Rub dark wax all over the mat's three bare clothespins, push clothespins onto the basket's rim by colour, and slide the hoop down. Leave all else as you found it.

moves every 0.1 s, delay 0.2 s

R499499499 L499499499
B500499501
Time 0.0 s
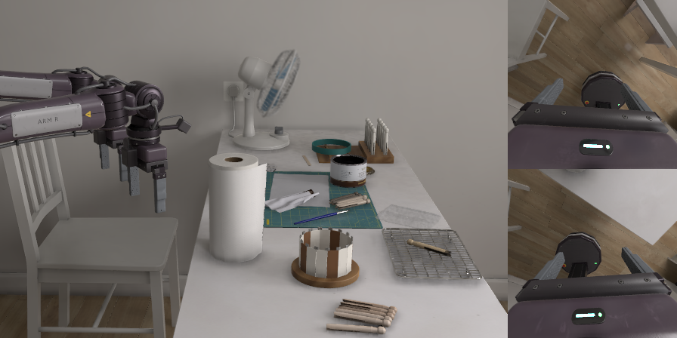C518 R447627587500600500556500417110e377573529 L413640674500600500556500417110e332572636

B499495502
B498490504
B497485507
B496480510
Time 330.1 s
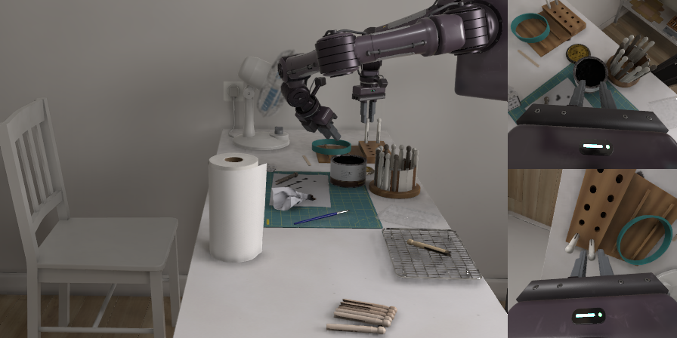C518 R605650844500600500411500455021e664546813 L560635743553575540565495424026e551557647

R501519499 L460516525479493524500
R501511499 L465514521482494522500
R501504498 L474509515487496517500
R502502497500499500479 L484505509492497511500
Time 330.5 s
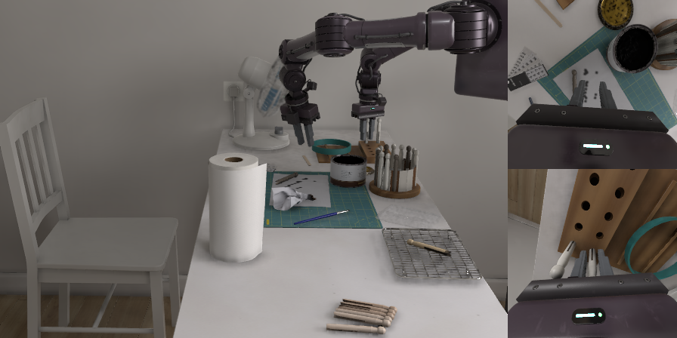C518 R605664845500600500411500455021e660555810 L541643755518597513574495433026e554551679

L492503503
L498501500499500502500
L500500498500500501500
hold
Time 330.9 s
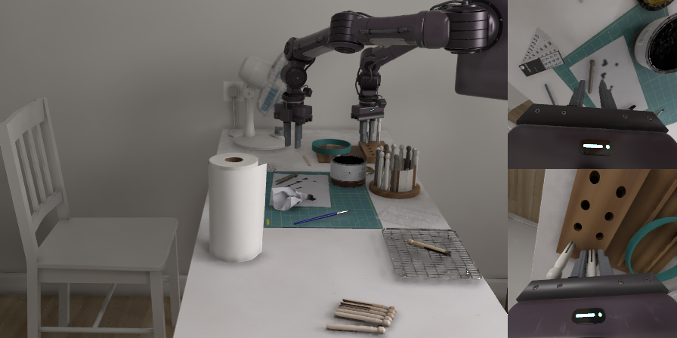C518 R605665845500600500411500454021e660556810 L533646761501600500578499437026e564552697

R501502498
hold
hold
hold
hold
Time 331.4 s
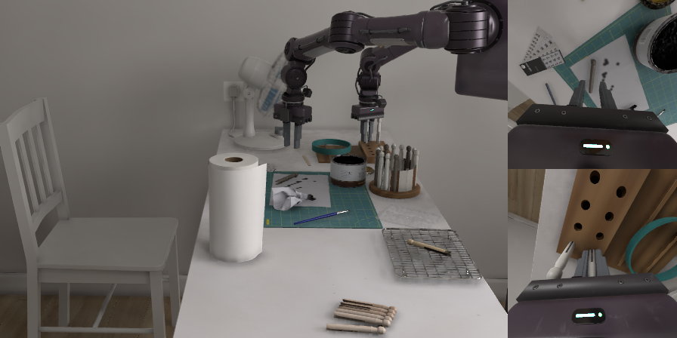C518 R605665845500600500411500454012e660556810 L533647761500600500578500437026e564552697

R501500498
R501493498
R501482498
R502466498
R502455498
R502450498
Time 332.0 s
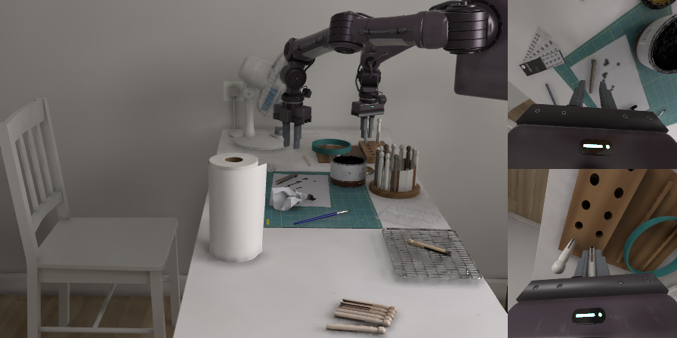C518 R604660845500600500411500454012e661553811 L533647761500600500578500437026e564552697

R501451497
R501458492500499500500
R502469484500496500500
R502481472500492499500
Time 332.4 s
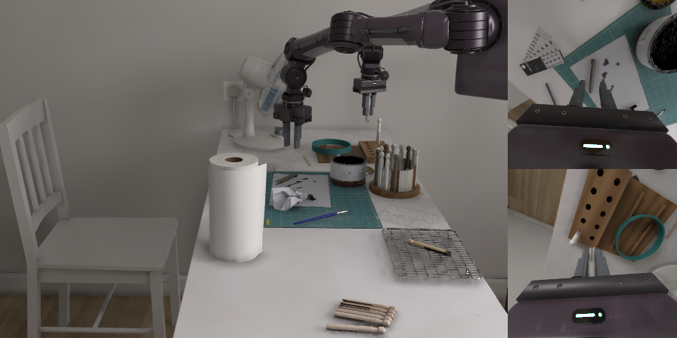C518 R605639844499600500411499454012e668542814 L533646761500600500578500437026e564552697

R502491461500489499500e504491500
R503497452500486500500e504492500
R504499447500485500500
R504499444499484500500
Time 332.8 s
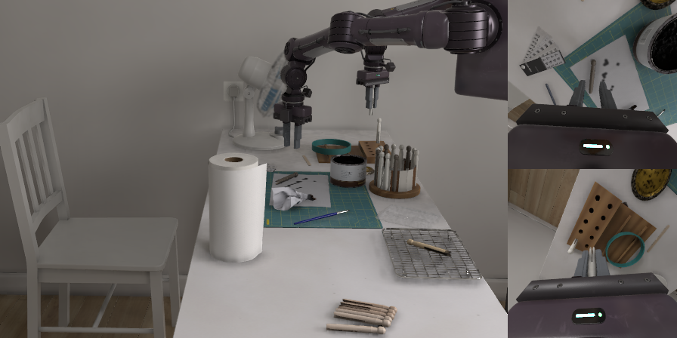C518 R605632831500600501419500442012e673535815 L533647761500600500578500437026e564552697

R503499445499484500500
R503499445500484500500
R503500445500484500500
R503500445500484500500 L501499498
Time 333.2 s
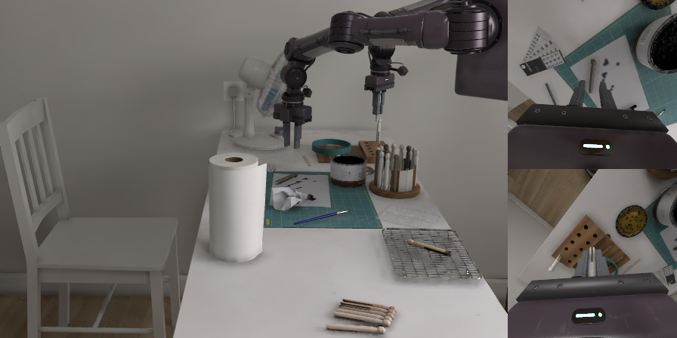C518 R607632807499600500435500424012e675534815 L533646761500600500578500437026e564552697

R503499445500484500500
R503499445500484500500e476497491
R503499446499485499500
R503499446499484499500
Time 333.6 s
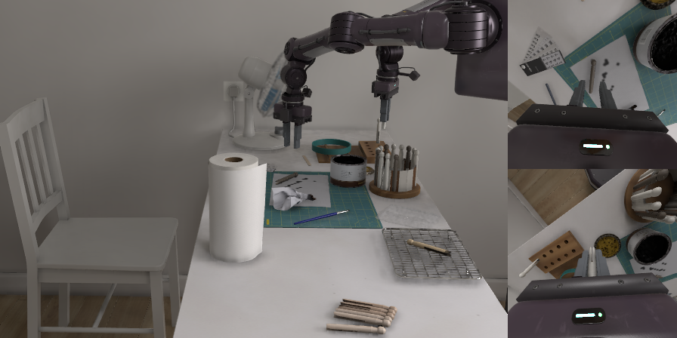C518 R608632783499600501456500410012e670533814 L533647761500600500578500437026e564552697

R503500445500484500500
R503500445500484500500
R503499446500484500500
R503499446500484500500
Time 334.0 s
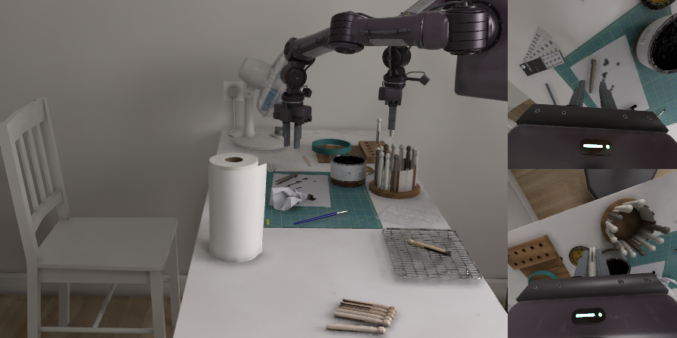C518 R609632759500600500480500402012e657533808 L533646761500600500578500437026e564552697

R504500446499485500500e466500471
R504500449499486500500
R503499454500487501500
R502499465500489501500
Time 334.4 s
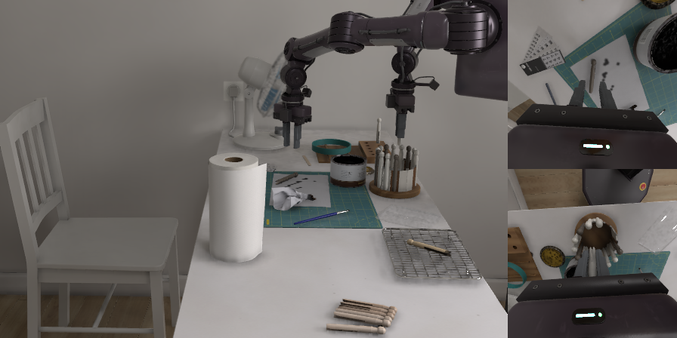C518 R610632735500600500504500400012e641533797 L533646761500600500578500437026e564552697

R502499477500493500500
R502500489
R501500497499499500500
R501499500
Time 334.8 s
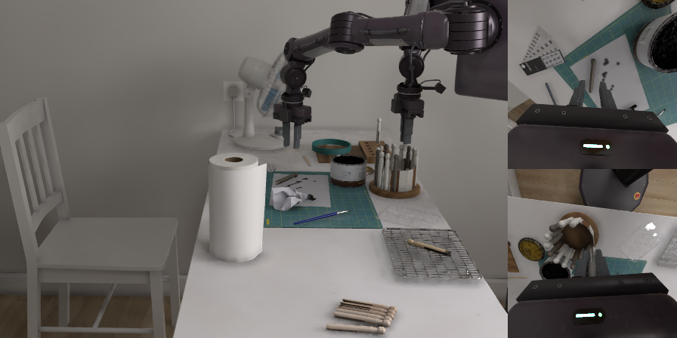C518 R611632721500600500518500402012e631534785 L533647760500600500578500437026e564552697

hold
hold
hold
hold
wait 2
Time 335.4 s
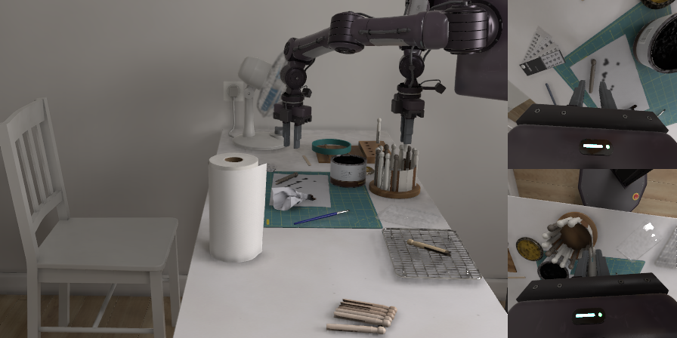C518 R611632721500600500518500402012e631534785 L533647760500600500578500437026e564552697

hold
R501500500 L503499498
hold
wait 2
R501505500
